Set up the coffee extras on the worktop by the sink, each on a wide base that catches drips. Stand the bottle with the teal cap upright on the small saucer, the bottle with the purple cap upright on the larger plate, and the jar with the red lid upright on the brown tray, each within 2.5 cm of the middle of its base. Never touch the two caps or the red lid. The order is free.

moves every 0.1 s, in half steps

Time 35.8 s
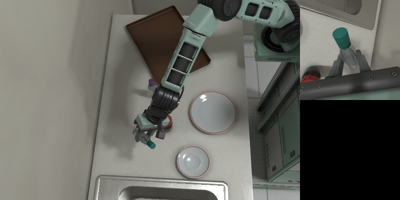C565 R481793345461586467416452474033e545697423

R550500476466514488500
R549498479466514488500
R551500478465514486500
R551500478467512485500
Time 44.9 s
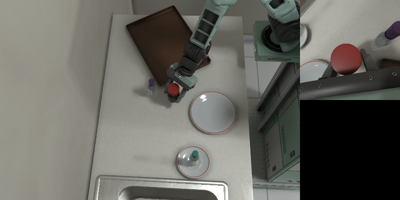C565 R509802396461582459428500569054e563677437

R503488616500526500500
R497496618502528499500
R494500618502530499500e511492542
R492502615500530500500e506496542
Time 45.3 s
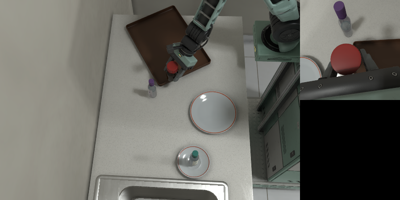C565 R508801417455583467441500581054e566674445

R492502615501530502500e503500542
R490504616501528502500e501502542
R490506616500526500500
R489506614500524500500
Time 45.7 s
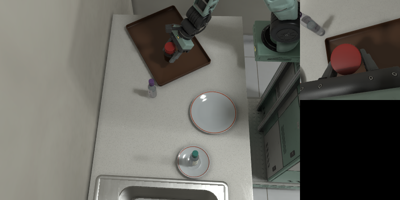C565 R505803442449583477459500591054e566675455

R490506609500520500500
R492504595500516500500
R495504575502510499500
R497500557
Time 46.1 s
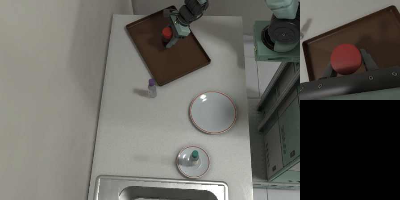C565 R503804463447583483470500595054e566676465

R498500534
hold
R501498502
hold
hold
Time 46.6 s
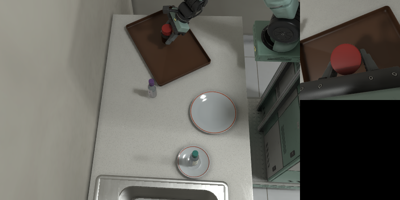C565 R503805467447583483470500595054e566677468

R503514498
R502532499
R500536497500500503500
R502532499
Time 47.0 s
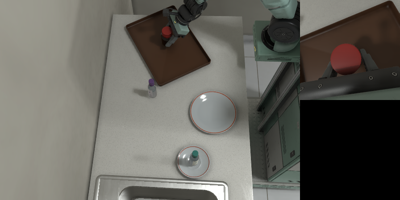C565 R503810467446583483470500595054e561681468

R503522498
R502514499
R502506499
hold
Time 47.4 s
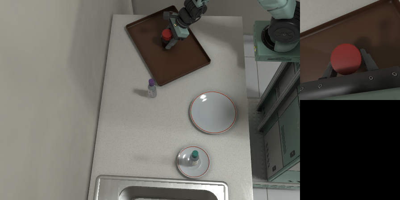C565 R503814467446582483470500595054e557683467

hold
R502502499500500500522
hold
hold
hold
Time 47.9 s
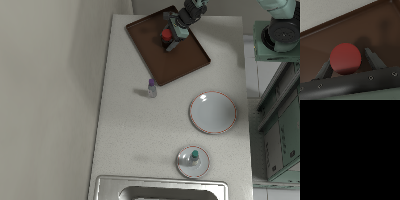C565 R503814467446582483470500595076e557684467

hold
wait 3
R526486506
R554472513
R577456518
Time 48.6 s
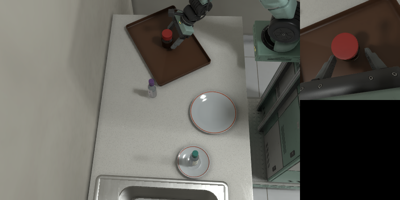C565 R510811468446582483470500595076e561681468

R582444514
R567428501500498497500
R540418481500496497500
R492424459500494497500
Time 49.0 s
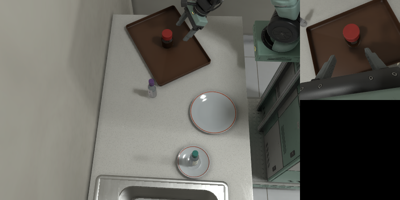C565 R521798468447583483469500595076e579669465

R453440443500492497500
R433454428502490499500
R434462419502490499500
R444470410500492497500
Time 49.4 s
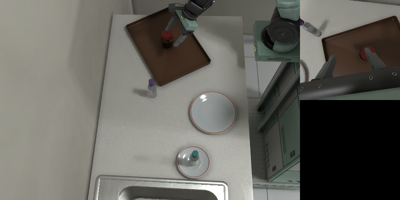C565 R508787452450584480462500593076e584666459

R452476404500492497500
R462482397499492498500
R468484395500492500500
R475488394502492499500
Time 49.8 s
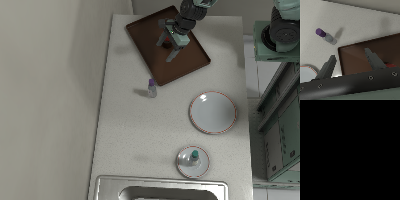C565 R500784431452585477457500590076e581667452

R481490395502494499500
R487494403499496498500
R490496418499496498500
R492496439
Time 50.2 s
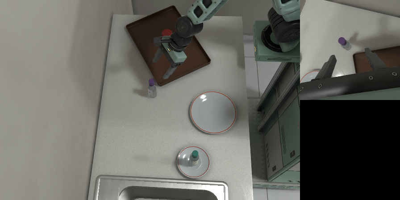C565 R497783412454585476453500588076e578668440

R497496458
R500498476
hold
hold
hold
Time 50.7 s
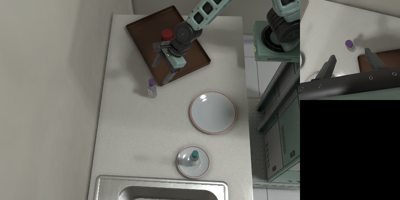C565 R496783408454585476453500588076e578668436

R491524494
R479552488
R471574487
R469576485e402562576
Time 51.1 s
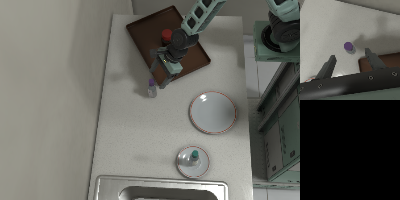C565 R493792406454586476453500588076e566674443

R471568484
R475556483
R485540489
R490528493
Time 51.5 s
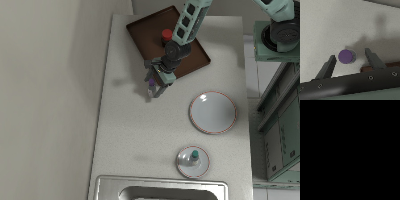C565 R487805404454586476453500588076e552686451

R495514496
R500504497
hold
hold
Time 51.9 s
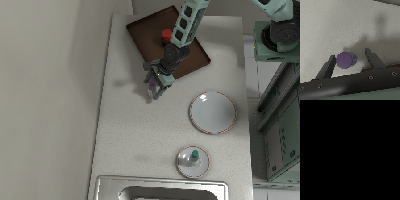C565 R486807403454585476453500588076e550688452

hold
R502498499501500502460
R502498499501500502460
R502498499500500500460
R502498499500500500460
